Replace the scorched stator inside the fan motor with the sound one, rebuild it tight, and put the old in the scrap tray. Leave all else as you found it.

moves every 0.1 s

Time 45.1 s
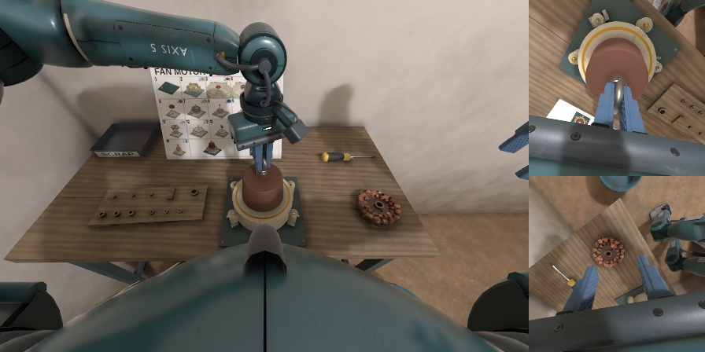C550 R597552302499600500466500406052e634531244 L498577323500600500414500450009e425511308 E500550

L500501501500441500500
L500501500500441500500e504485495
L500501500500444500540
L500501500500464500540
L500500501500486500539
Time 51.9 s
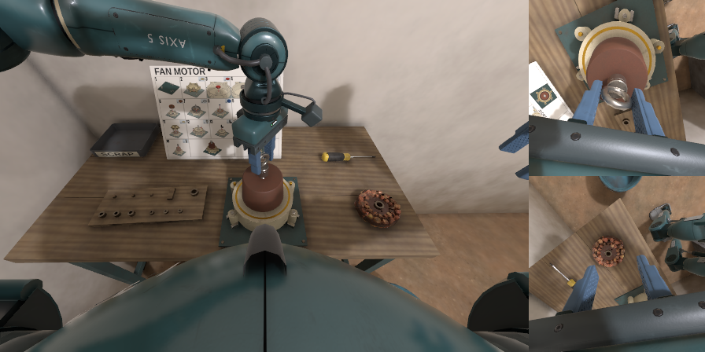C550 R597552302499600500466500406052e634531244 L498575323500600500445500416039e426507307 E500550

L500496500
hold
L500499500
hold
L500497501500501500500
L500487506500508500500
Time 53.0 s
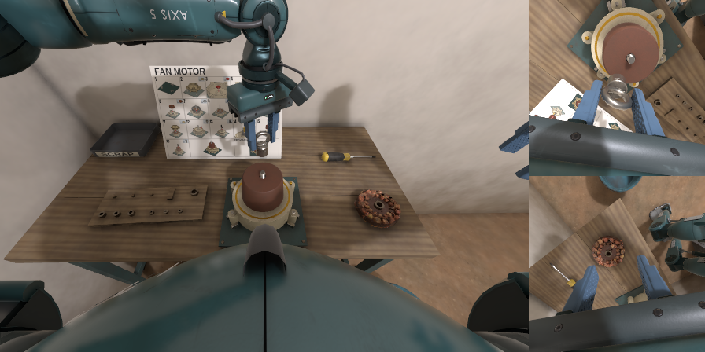C550 R597552302500600500466500406052e634531244 L498567331500600500416500446039e427509308 E500550

L499500527500539500500
L499500526500540500500
L499501526501540500500
L499502525501539500500
L500503524500539500500
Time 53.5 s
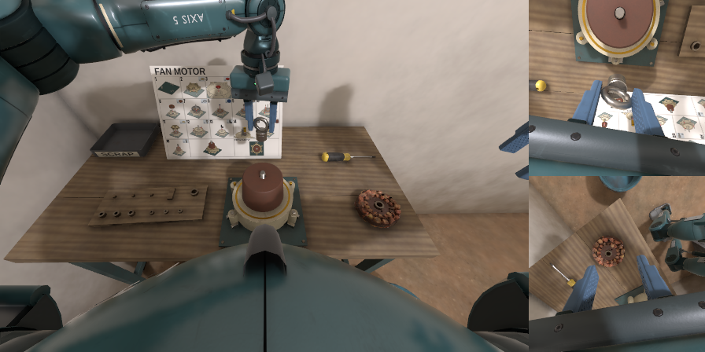C550 R597552302500600500466500406052e634531244 L497568347499600500402500521039e432515311 E500550

L500505522500539500500
L499507520500539500500
L499509519500538499500
L499515519501534499500
L500523519501528500500
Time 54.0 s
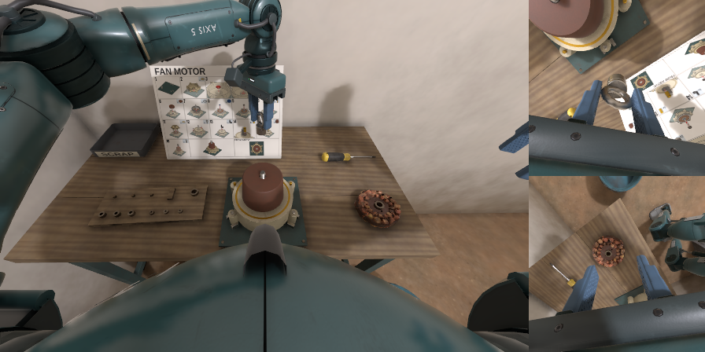C550 R597552302500600500466500406052e634531244 L497573357500600499437500577039e437521313 E500550

L500535517500516500500
L500546514500506500500
L499553509
L500555503
L500555500
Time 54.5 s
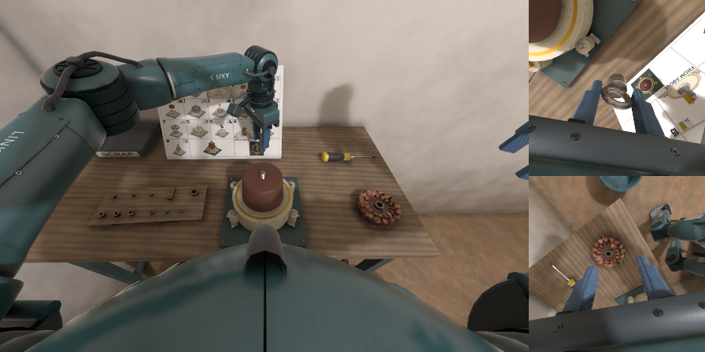C550 R597552302500600500466500406052e634531244 L496594363499600500449500586039e441534314 E500550

L500552500
L500539500
L500524500
L500513499
L500508500
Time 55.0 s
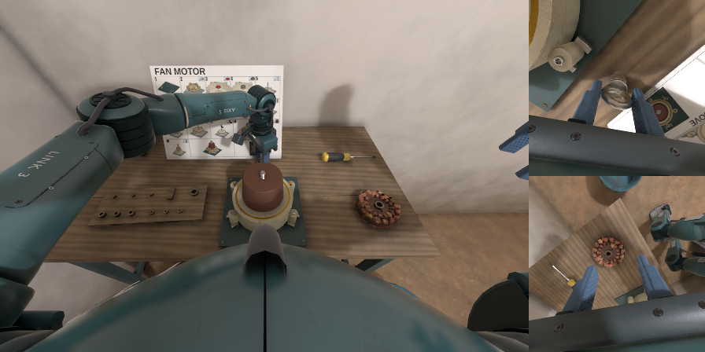C550 R597552302499600500466500406052e634531244 L496615363500600500448500586039e442544314 E500550

L500504500
hold
hold
L500501500
L500501500500500500512
hold
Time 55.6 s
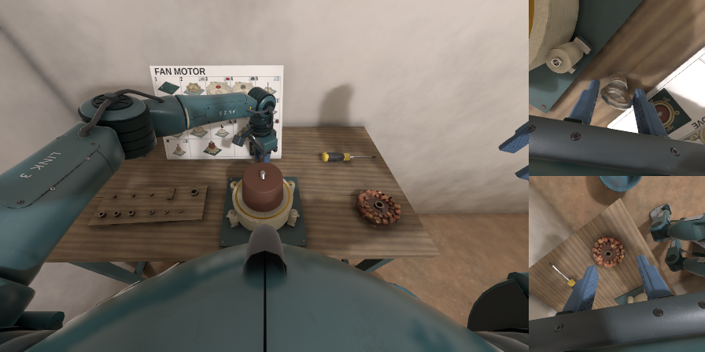C550 R597552302499600500466500406052e634531244 L496616363500600500449500586049e443544314 E500550

L500500500
hold
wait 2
R478504504500498500540 L500479500
R456509509500496500540 L498458498e492473502
R444511511499494499540 L488452493500501500500
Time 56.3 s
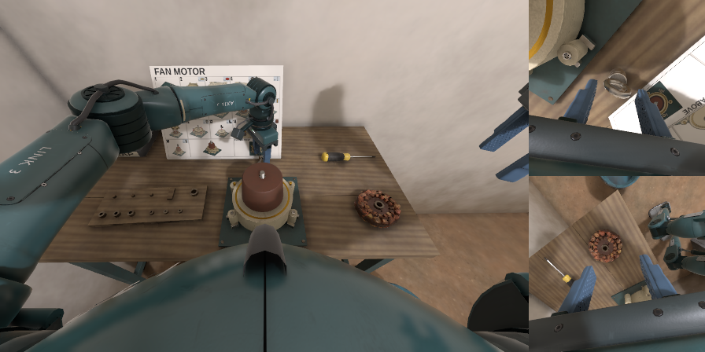C550 R589553304500600500469500405063e633529249 L496607363500600500449500586051e441539315 E500550

R445511511499494500540 L475461485
R445511511500494500538 L466470478500502500500
R445511511500494501500e480478541 L460475475500503500500
R445511511500494501500 L458478473
R445510511500494501500 L457479473499502500500
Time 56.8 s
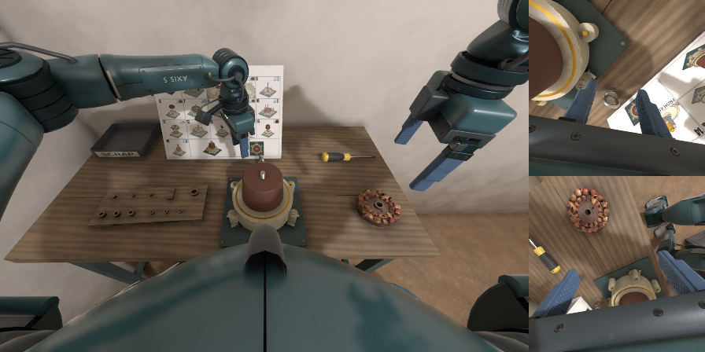C550 R563559309501600499478500402104e624517270 L481592354500600501451499587051e418528310 E500550

R445511511500494500500 L458479473499503500500
R445511511500494500500 L457479473499503500500
R445511511500494501500 L457479472499503500500
R446511511500494501500e457491537 L457479472
R446511512501494500500 L458478473500502500500
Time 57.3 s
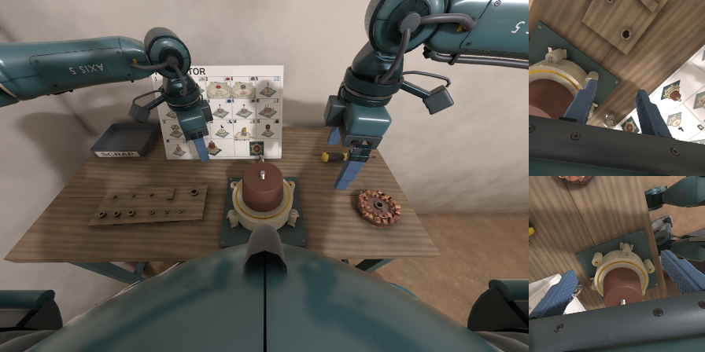C550 R532566315501600499490499400110e604512293 L457580338500600500456500590051e395524297 E500550

R446511512501494500500 L457478473500503500500
R446511511500494501500 L457479473499503501500
R447512512500494501500 L458479473499502501500
R454520510500495500500 L458478473499502500500
R464527508501496500500 L457478473500503500500e475501458
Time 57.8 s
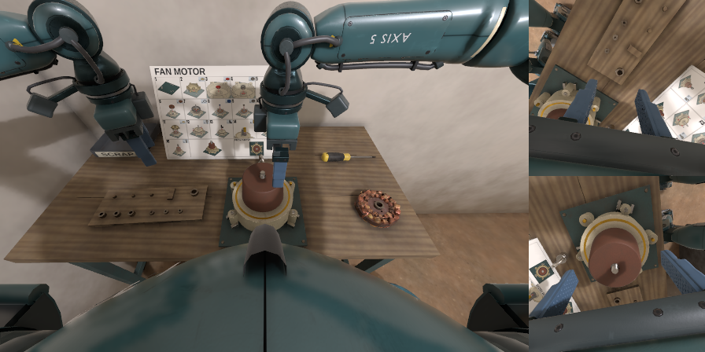C550 R506572320501600499500499400110e578513307 L438570325500600500459500591051e377523277 E500550

R480520505 L457478473500503500500
R494508502 L458478473499502500500
R500500501500500501500 L458478473499502501500
R501500500 L460480474499503501500
L469485481
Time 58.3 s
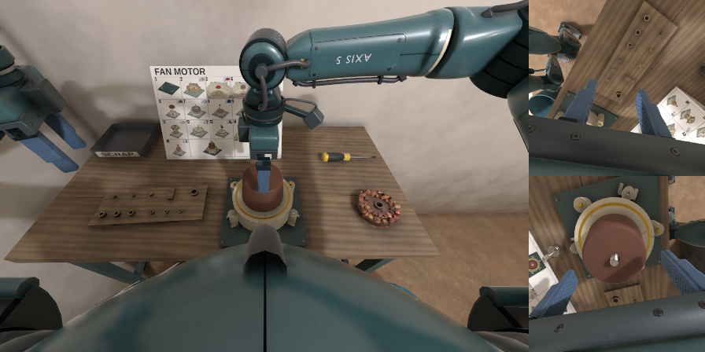C550 R499578321501600500503500400110e574515310 L414557309500600500464500593051e368527256 E500550

L479490487
L485492491500501500500
L486493492
L486493492
Re500501500 L487493492e499499489
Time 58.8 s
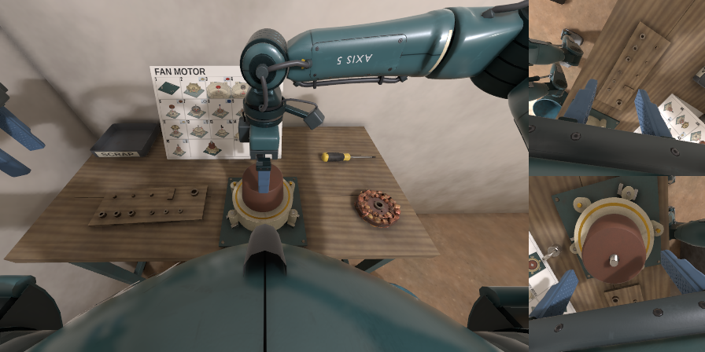C550 R499578321501600500503500400110e574515310 L405553304500600500465500594051e366530248 E500550

Re499496499 L491495495e499497492
L496497497500501501500
L499500499
hold
R500501501
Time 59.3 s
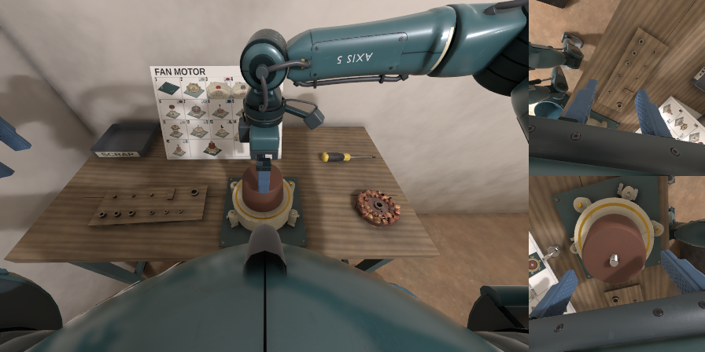C550 R499578321501600500503500400110e574515309 L402552302500600500466500594051e366530246 E500550

R499509502
R498520504501500499500
R499523503
R499520502
R500518500
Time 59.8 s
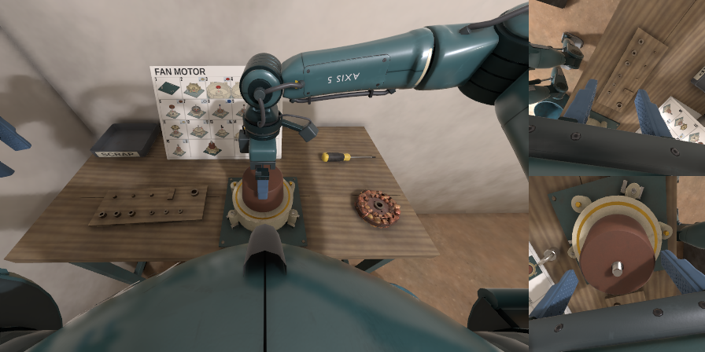C550 R499587323502600501503501400110e572519311 L402552302500600500466500594051e366530246 E500550

R500518500
R500512500
hold
hold
R500500500500500500460
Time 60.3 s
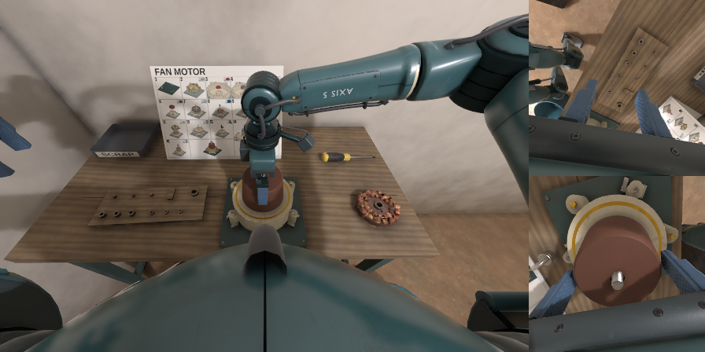C550 R499592322502600501503501400110e572521311 L402552302500600500466500594051e366530246 E500550

R500500500500500500460
R500500500500500500460
R500500500500500500490
R500500500500500500490
R500500500500500500490
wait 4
R500476500
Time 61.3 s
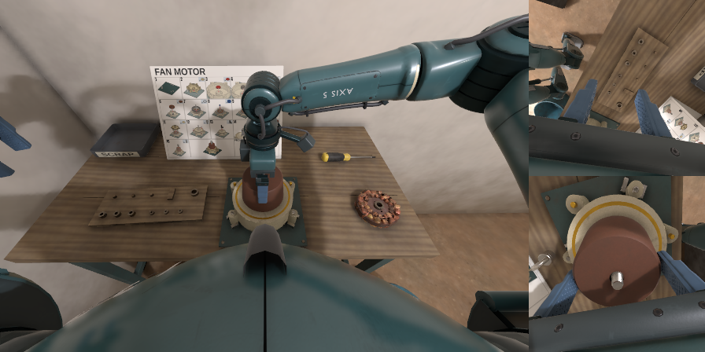C550 R499591322502600500503500400101e572521311 L402552302500600500466500594051e366530246 E500550

R500452500
R500440500
R503444500
R518456498
R535472495e534485484
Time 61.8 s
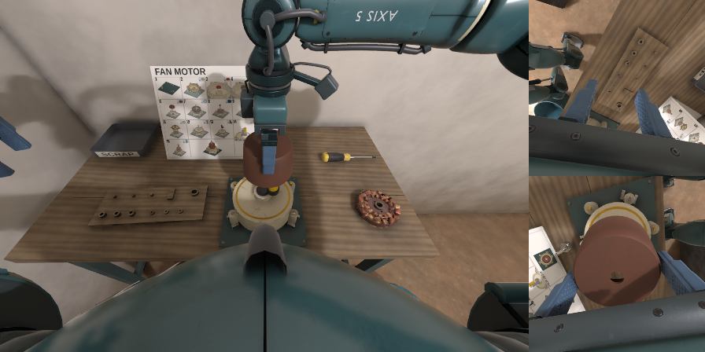C550 R501566322502600501503501400101e576510307 L402552302500600500466500594051e366530246 E500550

R549487492e547495481
R555496491500500500500e552503478
R557502491e553508475
R557505491
R554514491
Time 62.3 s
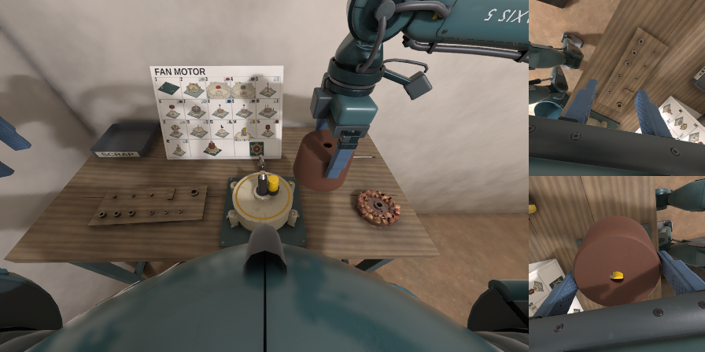C550 R529563318501600501503501400101e602511295 L402552302500600500466500594051e366530246 E500550

R549525492
R538539494
R525548496
R513555498e510522495
R505557500e503521502
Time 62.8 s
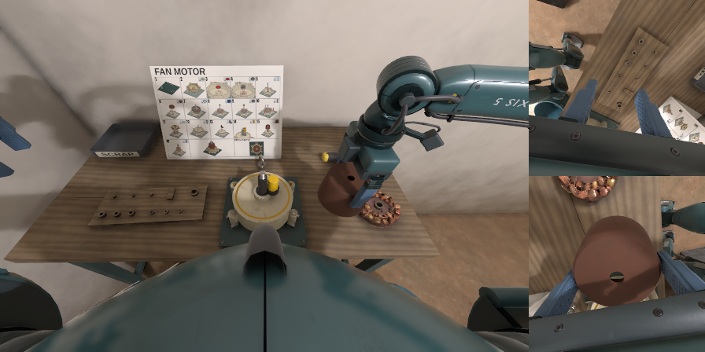C550 R547587315501600500503500400101e616523285 L402552302500600500466500594051e366530246 E500550

R501557500e499522506
R500555500e497521507
R500543500501500500500e498517505
R500528500
R500516500
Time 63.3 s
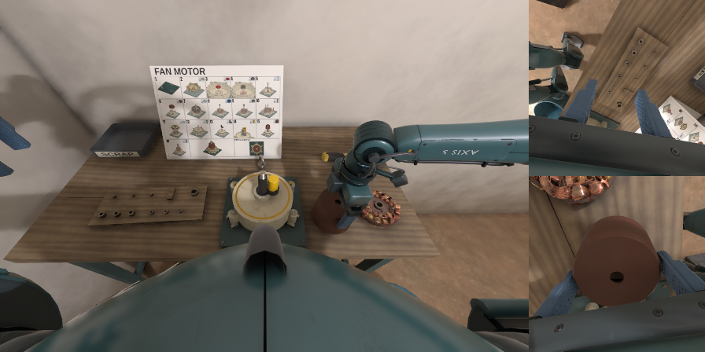C550 R547608315501600501504501400101e615533288 L402551302500600500466500594051e366530246 E500550

R500510500
R500504500
R500503500
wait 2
R500502500
R500501500501501500510
hold
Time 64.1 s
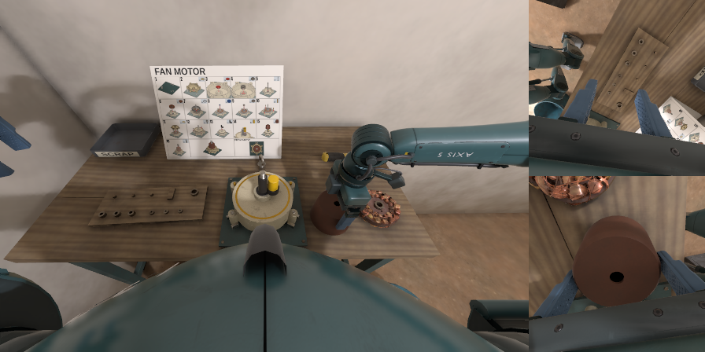C550 R547610315501600500503500400104e614534289 L402552302500600500466500594051e366530246 E500550

hold
R500499500500500500500
hold
hold
hold
R500484500
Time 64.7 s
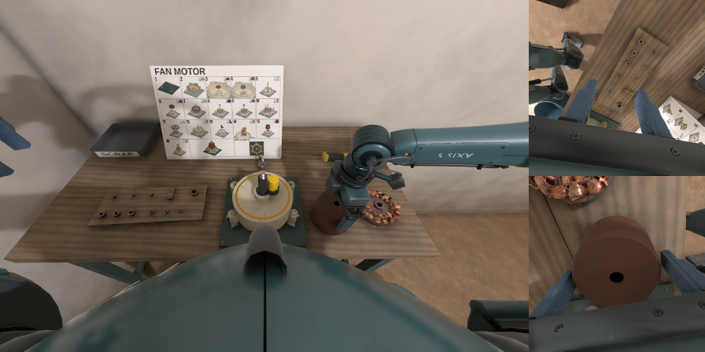C550 R547610315501600500503500400110e614534289 L402552302500600500466500594051e366530246 E500550

R498469500
R489462502
R477465503500499500460
R466470506500499500460
R460475506500500500460e468483526
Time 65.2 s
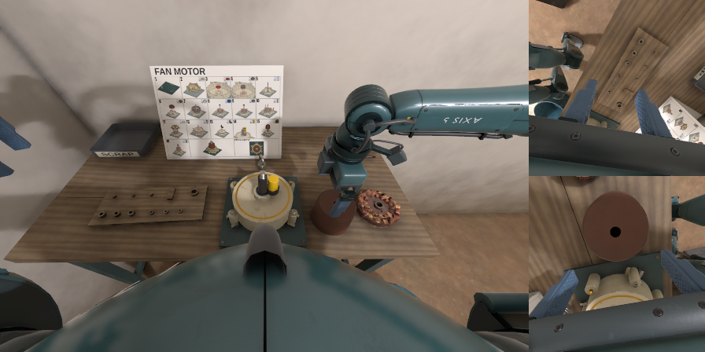C550 R538594317501600501504501400110e610527293 L402552302500600500466500594051e366530246 E500550

R457477507e464483526
R457477507e463485523
R457477507499500500460e462488521
R457477507499500500460e462488518
R457478507500500501460e461487515
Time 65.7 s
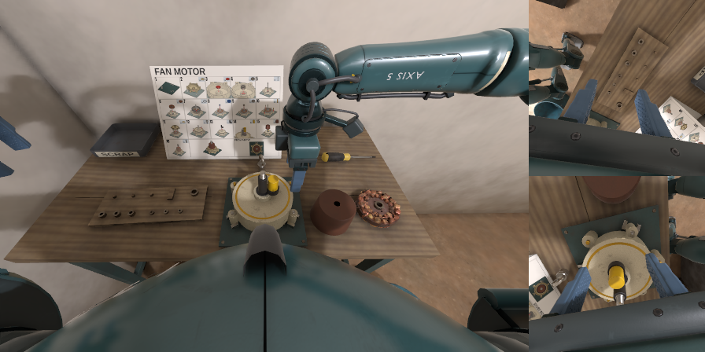C550 R514580320502600500503500400069e589519305 L402552302500600500466500594051e366530246 E500550

R458480506500500501467
R463491506
R469504505
R482507503
hold
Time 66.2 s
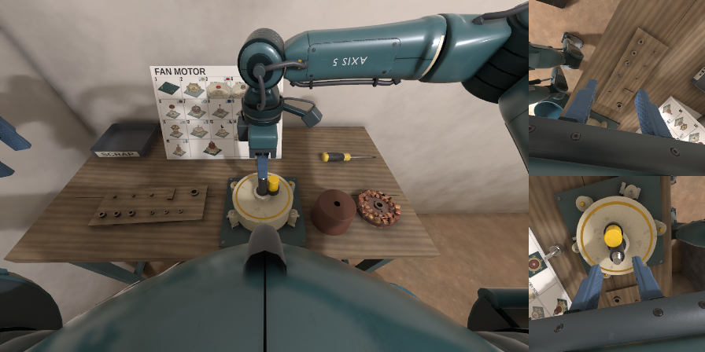C550 R499578322502600500503500400040e573517310 L402552302500600500466500594051e366530246 E500550

R500500500
hold
R500502500
R500510500
R500518500
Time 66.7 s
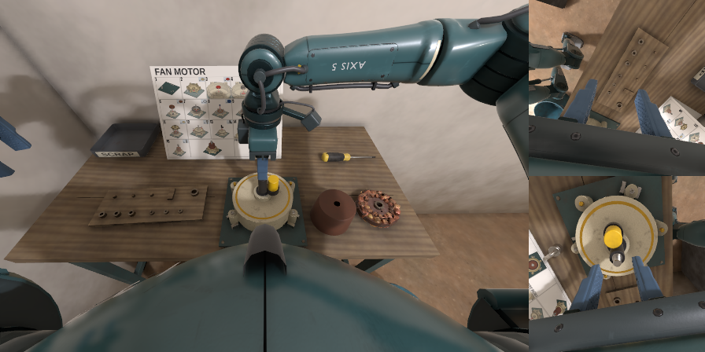C550 R499581322501600500503500400040e573518310 L402552302500600500466500594051e366530246 E500550

R499522500500499499500
R500521500
R500521500
R500520500
R500513500
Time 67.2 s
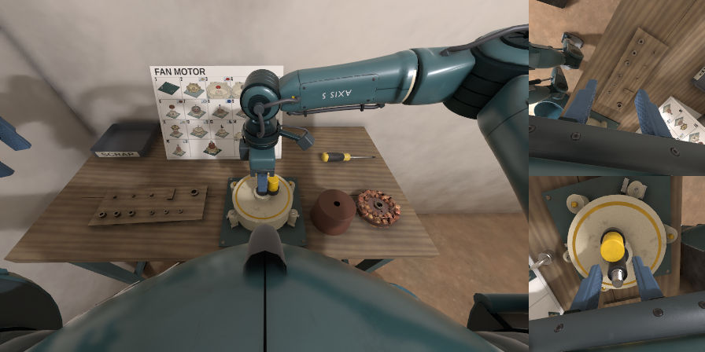C550 R498591322502600500504500400040e572524312 L402552302500600500466500594051e366530246 E500550

hold
hold
R500499500500500500460
hold
hold
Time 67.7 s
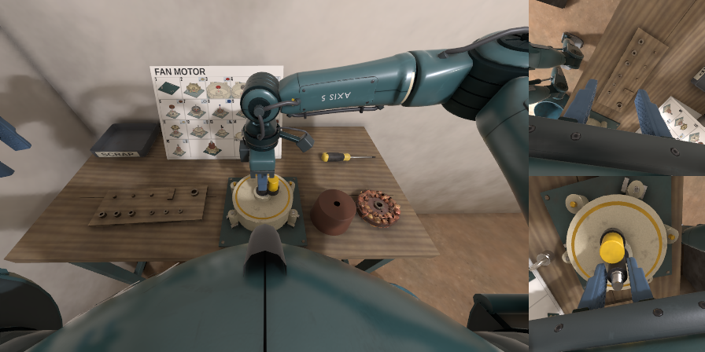C550 R498592322502600500504500400027e572524312 L402552302500600500466500594051e366530246 E500550

hold
hold
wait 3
R500480501
R500460501
R500449500
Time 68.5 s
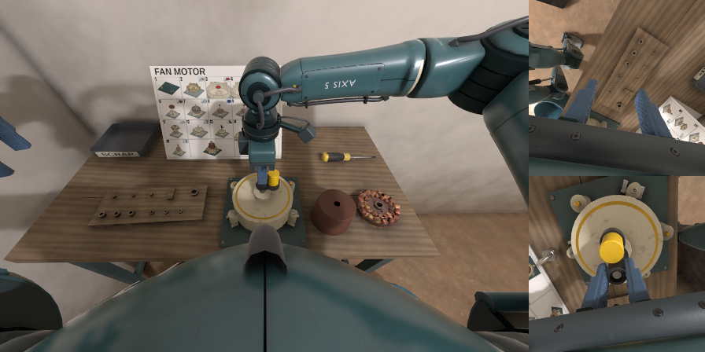C550 R498584323502600500504500400022e572521311 L402552302500600500466500594051e366530246 E500550

R502451501501500501500
R514461509
R529474517
R540487522e529497490
R545495525e533500488
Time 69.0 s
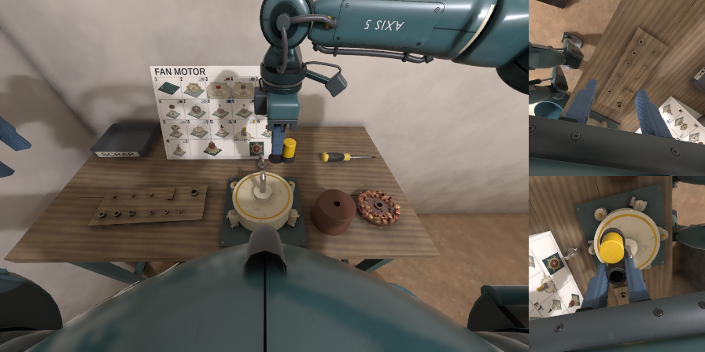C550 R508567328501600501504501400022e581514307 L402552302500600500466500594051e366530246 E500550

R547500527
R547502528
R546506527501501499500
R545511526
R540522523
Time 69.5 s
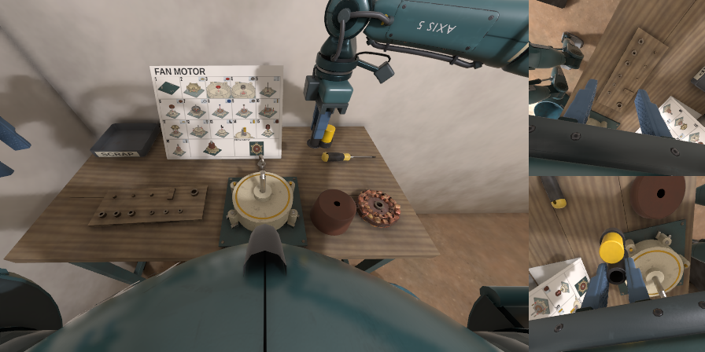C550 R532569342501600501503501400022e596518301 L402552302500600500466500594051e366530246 E500550

R534533519
R524543514
R514549509
R506552504e502521502
R502553501e499519503
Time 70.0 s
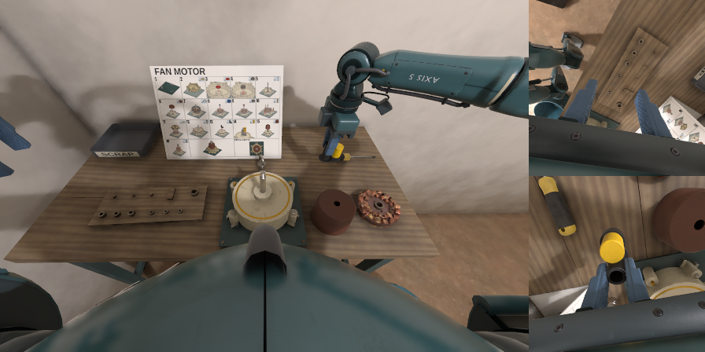C550 R544591349502600500503500400022e601529300 L402552302500600500466500594051e366530246 E500550

R500553500
R499551499
R500538499
R500522500
R500511500
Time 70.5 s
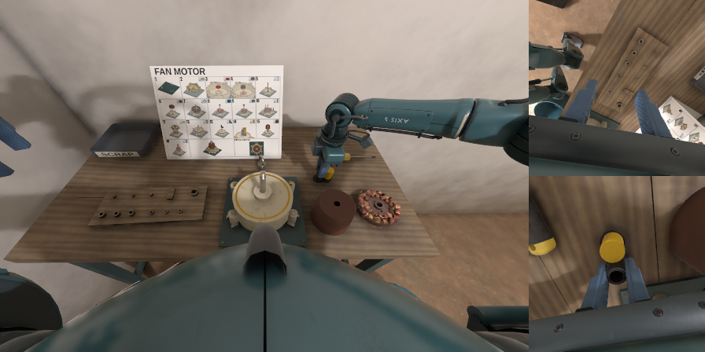C550 R544613349501600501503501400022e600538301 L402552302500600500466500594051e366530246 E500550

R500508500
R500504500
hold
hold
R500503500
R500501500500500500518
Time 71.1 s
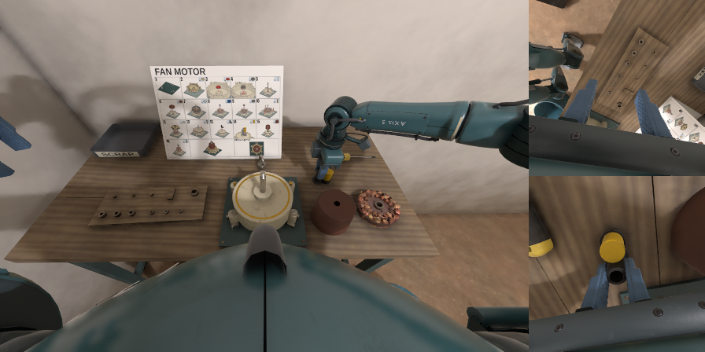C550 R544614349502600500503500400022e599539302 L402552302500600500466500594051e366530246 E500550

hold
hold
hold
hold
hold
R500484500 L518507513500482500489
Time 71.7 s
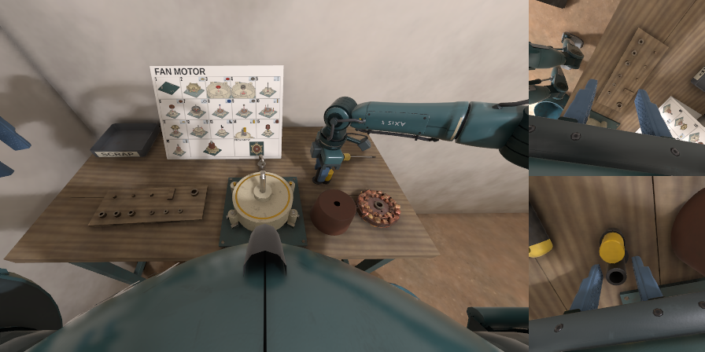C550 R544614349502600500503500400040e599539302 L402552302500600500466500594051e366530246 E500550

R502468499 L537514526500464499500
R509459493500502501500 L546517533500457499500e513473539
R518460484500504500500 L546517533500456499500e516474540
R526462476500506500500 L546516532501455500500e520475542
R531466472500506500500 L546517532501455500500e524478543
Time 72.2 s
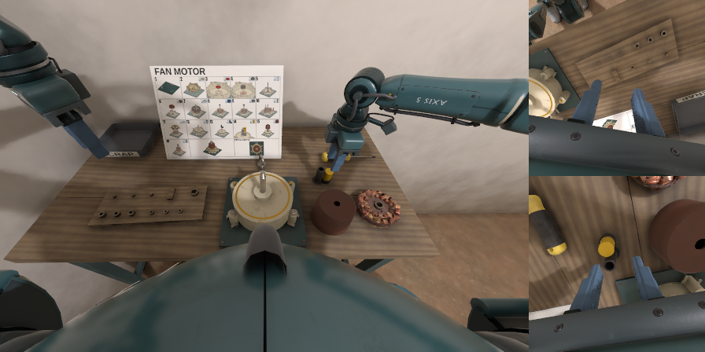C550 R550596343502600501498501400040e608530295 L424560317500600499412500548040e373518265 E500550

R533469471499506501500 L546516533501456499500e528480543
R533470470499507501500 L546517533501456499500e531483542
R533469470499507500500 L545517533501456499500e535486541
R533469470499507500500 L545517532500456499500
R533469470499507500500 L546516532500456499500
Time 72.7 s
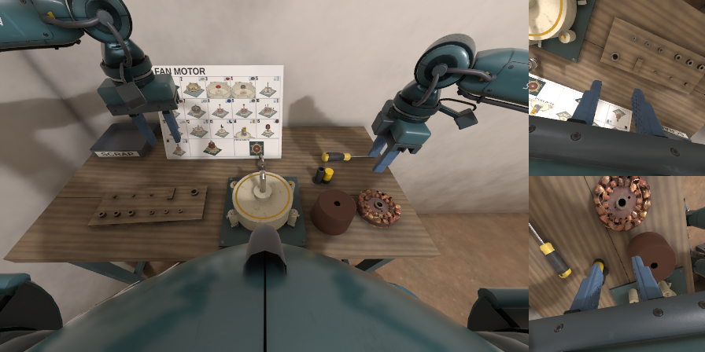C550 R568579328501600501486501401040e623526276 L447568334500600500404500472040e389509287 E500550

R533470470499507500500 L546516533501455500500
R533470471500506500500 L546516533501455500500
R534469471500506500500 L546517533501456500500
R534469470499507500500 L546517533501456500500
R532471471499507500500 L544516531500457500500e552504523
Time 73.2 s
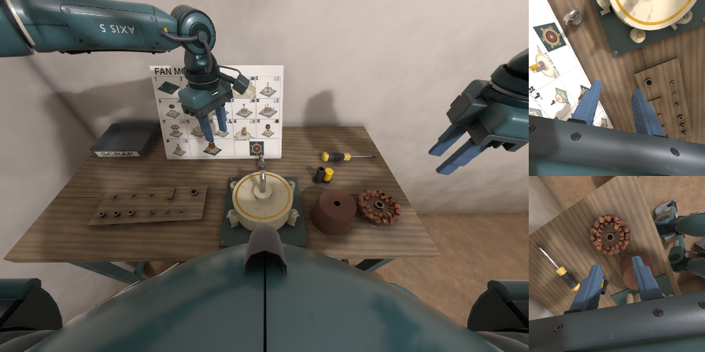C550 R585563312500600501474501403040e632528255 L470577351499600500454499411040e414509304 E500550

R526477477499505500500 L535513525501465499500
R519482484499504500500 L526509519501475499500
R515485487499503500500 L520508516501480499500
R515487488500503500500 L520507515500480500500
R512490490500502500500 L526509518500475500500
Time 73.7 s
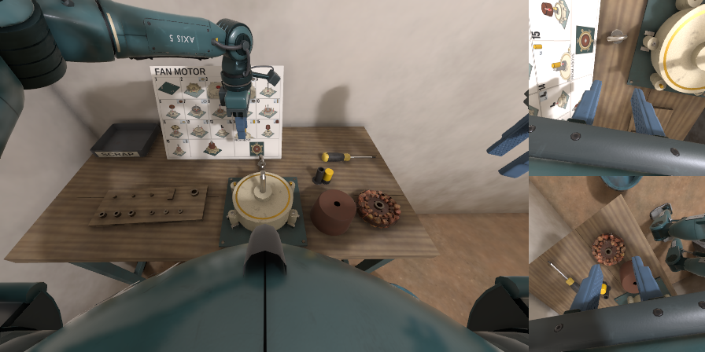C550 R596553303500600501467500406040e634531245 L485582361500600500501500400040e432513310 E500550

L535513525500466500500
L533512523500469500500
L518507512501483500500
hold
L499499501
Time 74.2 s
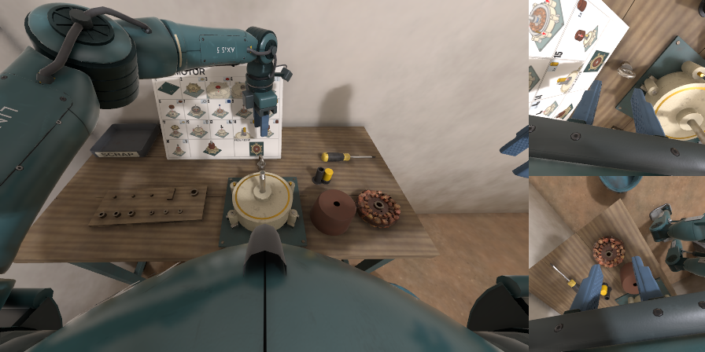C550 R597552302500600500466500406040e634532245 L496587369499600500539500408040e449520313 E500550

hold
hold
hold
hold
R500499499
hold
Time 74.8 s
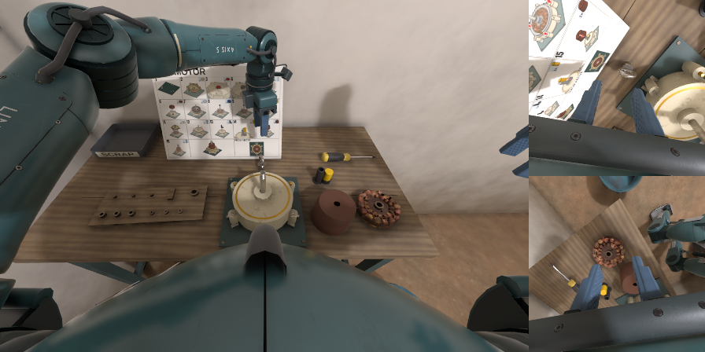C550 R597552302500600500466500406040e634532245 L496586370500600500538500408040e449520313 E500550

hold
hold
B501498496
B505494484
B511487468
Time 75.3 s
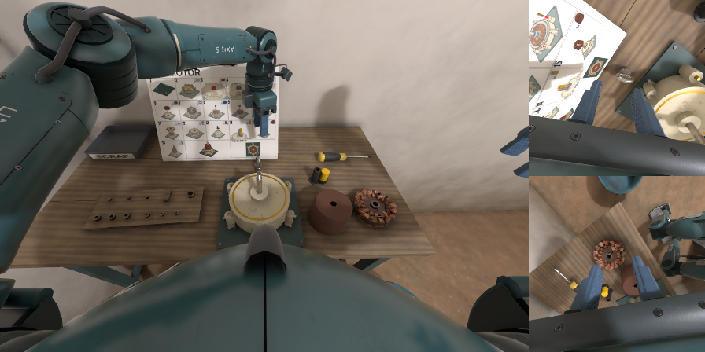C550 R597551302500600500466500406040e634532246 L496586370500600500538500408040e448520312 E500550

B516480452
B520474439
B522471432
B523471430
B522473434
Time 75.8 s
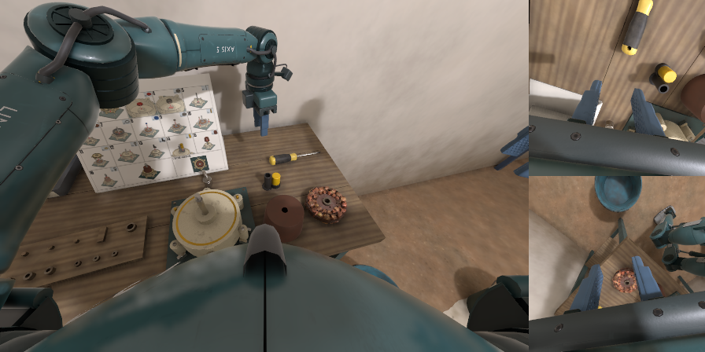C550 R597552301500600500466500406040e632532246 L496586370499600500538500408040e445520310 E500550

B519476442
B515481454
B510488470
B504495487
hold
